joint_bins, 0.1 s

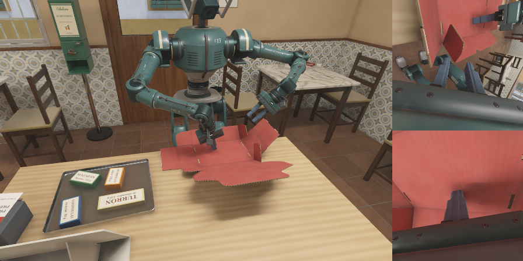R joints 69 24 -89 85 90 -70 54, 442 -24 876, -17 31 -94, 2 -95 -31, 0. L joints 56 73 -72 117 115 -53 13, 372 179 976, 1 -72 -70, -24 -68 70, 30. Torso joints 454. Base. Camera 1209 -271 1474, -83 17 -54, 20 98 1

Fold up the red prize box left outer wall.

128 128 128 128 128 128 128 0 128 127 128 128 128 127 128 121 128 128 128 128
